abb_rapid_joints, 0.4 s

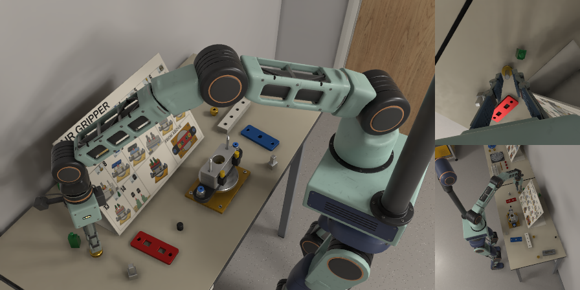R joints -40 66 3 58 -4 56 -13, 516 435 59, 0 0 -100, 84 -54 0, 26. Torso joints 435. Base. Camera -53 844 1054, 34 -61 -72, -87 -50 1
MoveAbsJ [-40.1,66.1,3.5,57.8,-3.7,56.2,-13.4], vmax, fine, tool0;
g_MoveTo 25.6;
Set_torso [435.4];
Set_base [0.0,0.0,0.0];

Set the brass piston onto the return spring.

MoveAbsJ [-40.1,66.6,3.5,57.8,-3.7,55.6,-13.4], vmax, fine, tool0;
